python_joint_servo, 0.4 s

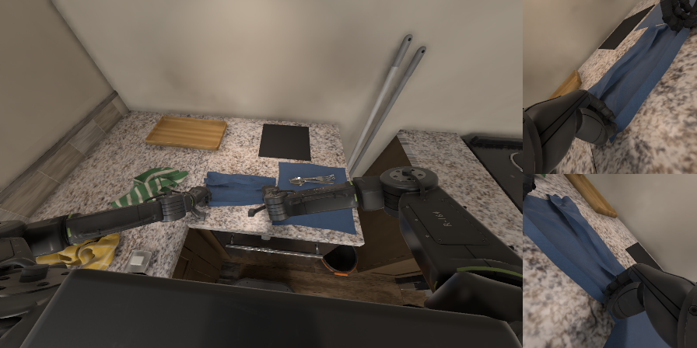R joints 67 20 -112 105 16 -69 98, 436 20 925, 5 2 -100, 97 24 5, 0, tips 13 40 100, 17 49 104, 3 48 103, -10 47 103, -23 49 92. L joints 25 68 -68 121 9 -47 70, 406 250 925, 5 0 -100, -99 15 -5, 0, tips 13 -39 101, 17 -48 104, 4 -48 104, -10 -46 103, -23 -48 92. Torso joints 882. Base. Head 6 54. Camera 122 8 1543, 58 6 -81, 10 -100 0
right.servo_j([1.163, 0.341, -1.956, 1.833, 0.284, -1.201, 1.707])
right.gripper.move(0.000)
right.move_thumb(0.013, 0.040, 0.100)
right.move_index(0.017, 0.049, 0.104)
right.move_middle(0.003, 0.048, 0.103)
right.move_ring(-0.010, 0.047, 0.103)
right.move_little(-0.023, 0.049, 0.092)
left.servo_j([0.428, 1.186, -1.185, 2.112, 0.150, -0.829, 1.215])
left.gripper.move(0.000)
left.move_thumb(0.013, -0.039, 0.101)
left.move_index(0.017, -0.048, 0.104)
left.move_middle(0.004, -0.048, 0.104)
left.move_ring(-0.010, -0.046, 0.103)
left.move_little(-0.023, -0.048, 0.092)
torso.move(0.882)
base.move(0.000, 0.000, 0.000)
head.move(0.100, 0.948)

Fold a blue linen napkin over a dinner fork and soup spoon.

right.servo_j([1.154, 0.337, -1.960, 1.821, 0.258, -1.199, 1.715])
right.move_thumb(0.017, 0.059, 0.089)
right.move_index(0.017, 0.031, 0.097)
right.move_middle(0.004, 0.042, 0.102)
right.move_ring(-0.010, 0.045, 0.103)
right.move_little(-0.023, 0.047, 0.092)
left.servo_j([0.414, 1.180, -1.180, 2.097, 0.114, -0.806, 1.237])
left.move_thumb(0.017, -0.060, 0.089)
left.move_index(0.017, -0.032, 0.098)
left.move_middle(0.004, -0.041, 0.102)
left.move_ring(-0.010, -0.045, 0.103)
left.move_little(-0.023, -0.047, 0.092)
